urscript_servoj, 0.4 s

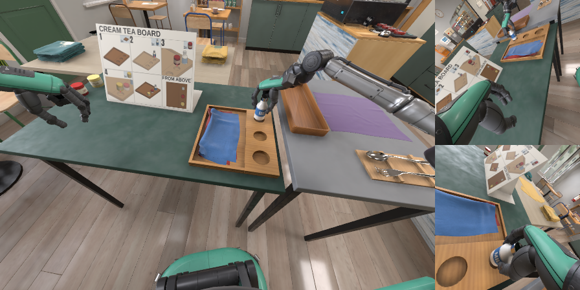R joints 82 60 -67 89 86 -59 -10, 612 -267 81, 0 0 -100, 81 58 0, 35, tips 15 21 124, 24 71 125, 6 71 125, -10 43 56, -22 42 51. L joints 75 73 -47 99 107 -78 -37, 513 306 162, 0 1 -100, -50 87 1, 30, tips 15 -24 124, 24 -69 125, 6 -69 125, -10 -41 66, -21 -39 60. Torso joints 182. Base. Camera 171 -13 421, 62 -12 -77, -15 -99 3
servoj([1.4308, 1.0487, -1.1635, 1.5575, 1.5089, -1.0384, -0.1810]) # right
rq_move(163) # right
set_thumb([0.015, 0.021, 0.124]) # right
set_index([0.024, 0.071, 0.125]) # right
set_middle([0.006, 0.071, 0.125]) # right
set_ring([-0.010, 0.043, 0.056]) # right
set_little([-0.022, 0.042, 0.051]) # right
servoj([1.3010, 1.2728, -0.8287, 1.7227, 1.8637, -1.3599, -0.6477]) # left
rq_move(175) # left
set_thumb([0.015, -0.024, 0.124]) # left
set_index([0.024, -0.069, 0.125]) # left
set_middle([0.006, -0.069, 0.125]) # left
set_ring([-0.010, -0.041, 0.066]) # left
set_little([-0.021, -0.039, 0.060]) # left
set_torso([0.182])
set_base([0.000, 0.000, 0.0000])

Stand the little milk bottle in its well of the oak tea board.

servoj([1.4183, 1.0511, -1.1640, 1.5483, 1.5117, -1.0261, -0.1963]) # right
rq_move(201) # right
set_thumb([0.016, 0.038, 0.120]) # right
set_index([0.023, 0.062, 0.124]) # right
set_middle([0.006, 0.062, 0.123]) # right
servoj([1.3006, 1.2736, -0.8285, 1.7233, 1.8643, -1.3595, -0.6480]) # left
rq_move(173) # left
set_index([0.024, -0.070, 0.125]) # left
set_ring([-0.010, -0.041, 0.065]) # left
set_base([0.000, 0.000, -0.0001])
